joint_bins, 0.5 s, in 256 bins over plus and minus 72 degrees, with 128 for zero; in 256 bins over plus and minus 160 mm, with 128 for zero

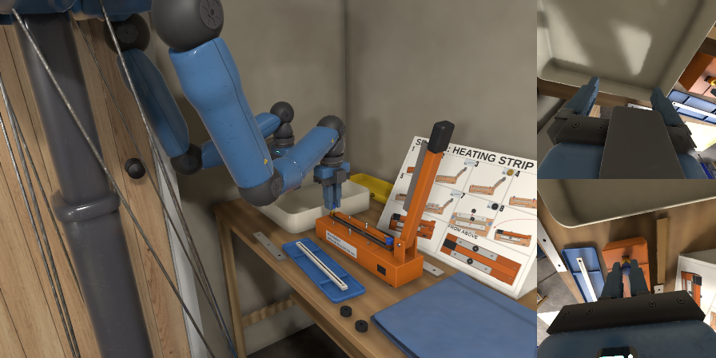R joints -20 16 90 0 -106 114, 505 -60 888, 0 0 -100, 100 -6 0, 17. L joints -12 10 103 0 -113 12, 478 134 913, 0 0 -100, 0 -100 0, 94. Torso joints 733. Base. Camera -167 -843 1347, 48 81 -34, 84 -53 -8

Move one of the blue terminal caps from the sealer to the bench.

137 116 147 128 121 119 1 128 128 128 128 128 128 255 128 128 128 128
